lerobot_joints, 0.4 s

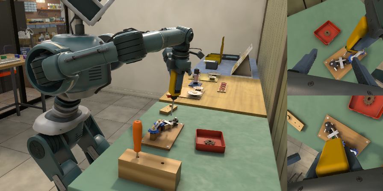R joints 108 2 -92 77 -63 86 34, 419 94 233, -11 15 -98, 64 -74 -19, 42. L joints 109 74 -90 127 102 -61 5, 418 192 261, 41 -50 -77, -77 -64 0, 80. Torso joints 348. Base. Camera 629 -897 516, -32 89 -32, 94 34 2
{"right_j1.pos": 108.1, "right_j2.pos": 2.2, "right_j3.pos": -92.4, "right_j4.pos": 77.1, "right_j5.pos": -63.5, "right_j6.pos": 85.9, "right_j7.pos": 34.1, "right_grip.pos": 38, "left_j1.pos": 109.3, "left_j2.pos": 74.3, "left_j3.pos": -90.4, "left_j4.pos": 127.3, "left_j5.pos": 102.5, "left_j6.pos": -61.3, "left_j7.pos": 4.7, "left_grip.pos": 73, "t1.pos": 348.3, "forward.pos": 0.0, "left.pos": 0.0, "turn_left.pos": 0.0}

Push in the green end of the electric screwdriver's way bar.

{"right_j1.pos": 114.6, "right_j2.pos": 3.9, "right_j3.pos": -93.2, "right_j4.pos": 92.7, "right_j5.pos": -65.1, "right_j6.pos": 86.9, "right_j7.pos": 45.9, "right_grip.pos": 29, "left_j1.pos": 109.3, "left_j2.pos": 74.4, "left_j3.pos": -90.3, "left_j4.pos": 127.2, "left_j5.pos": 102.7, "left_j6.pos": -61.6, "left_j7.pos": 4.6, "left_grip.pos": 73, "t1.pos": 348.3, "forward.pos": -0.2, "left.pos": 0.0, "turn_left.pos": 0.0}
